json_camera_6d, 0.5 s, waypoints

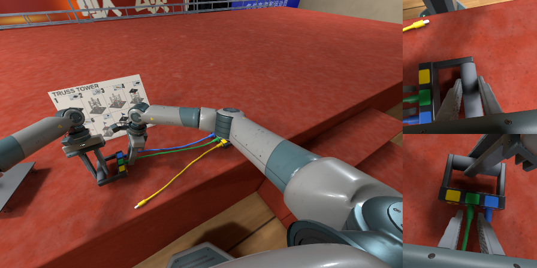R -333 119 707, -39 77 51, -47 -64 61, 31. L -441 173 662, 20 90 38, -89 33 -31, 33. Base. Camera 641, 0 -69 -72
{"right": {"position": [-0.333, 0.119, 0.707], "rotation": [-0.795, 0.002, -0.607, -0.467, -0.642, 0.608], "gripper": 0.031}, "left": {"position": [-0.441, 0.173, 0.662], "rotation": [0.410, 0.276, -0.870, -0.890, 0.330, -0.314], "gripper": 0.033}, "base": [0.000, 0.000, 0.000]}

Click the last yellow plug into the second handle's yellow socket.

{"right": {"position": [-0.308, 0.108, 0.659], "rotation": [-0.782, 0.031, -0.622, -0.498, -0.631, 0.595], "gripper": 0.035}, "left": {"position": [-0.441, 0.173, 0.661], "rotation": [0.409, 0.277, -0.869, -0.889, 0.335, -0.312], "gripper": 0.000}, "base": [0.000, 0.000, 0.000]}
